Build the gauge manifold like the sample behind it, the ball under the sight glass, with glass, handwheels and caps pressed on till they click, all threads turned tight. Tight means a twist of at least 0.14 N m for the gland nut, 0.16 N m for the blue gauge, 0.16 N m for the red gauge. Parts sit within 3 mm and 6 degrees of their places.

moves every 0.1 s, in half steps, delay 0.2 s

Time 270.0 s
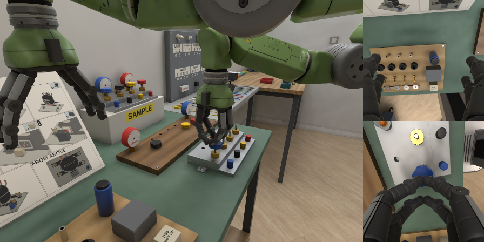C520 R522560379501600500577500436000t519494646i518505647m482506647r482495647e597512374 L447532336500600500560500580126t518574647i518426647m482426647r482574647e517486309

R502516500t500502499i500495498m500495498r500505498
R502516500t500502499i500495498
R504518500t500507497i500489495m500488494r500512494
R504524500t500517491i500475486m500474484r500526484
R504530500t500526484i500464474m500462472r500538472
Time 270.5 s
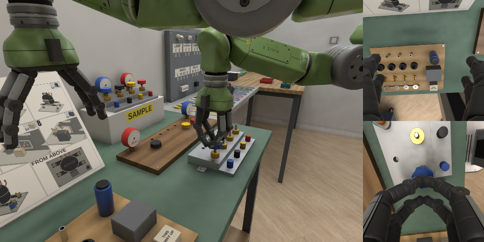C520 R522562379500600501577500436000t519493646i518505646m482506647r482494647e597513374 L447532336500600500560500580126t518574647i518426647m482426647r482574647e517486309

R506534500498500500500i500464474
R508534500i500464475
Rt499525485m500463473r500538473
hold
hold
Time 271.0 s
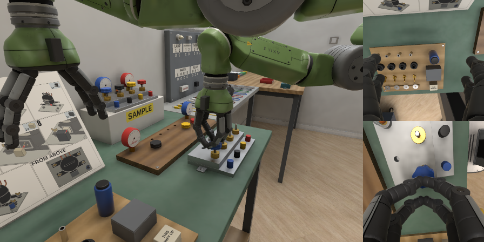C520 R521563379499600502576502435000t519495645i518504644m482504646r482495646e597513374 L447531336500600500560500580126t518574647i518426647m482426647r482574647e517486309

R508520500
R508506500t499524486i500464477m500463474r500537474
R508494500t499514492i500477486m500476484r500524484
R508484500t500492500i500504499m500503497r500497497
R506482500t500477501i500525501m500524500r500476500
Rt500477501i500527502m500525501r500475501
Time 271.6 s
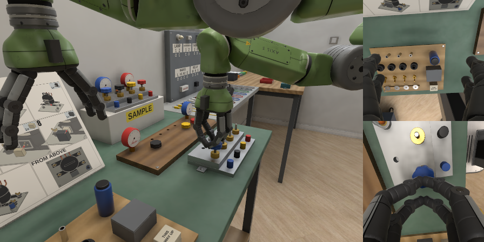C520 R522563379501600501576500436000t518494645i518504645m482505646r482495646e597513374 L446532336500600500560500580126t518574647i518426647m482426647r482574647e517487309

R504496498m500521502r500479502
hold
hold
hold
hold
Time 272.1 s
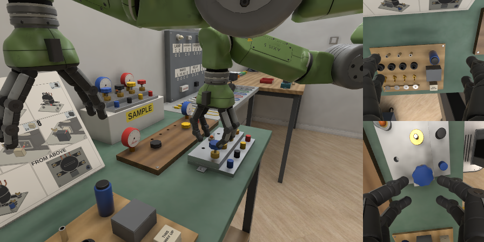C520 R522560379500600500577500436043t518470646i518529647m482530646r482470646e598513374 L447531336500600500560500580126t518574647i518426647m482426647r482574647e517486309

hold
R485488509500482500500
R465482522500460500500
R436494538500434500500
R417516549500414500500
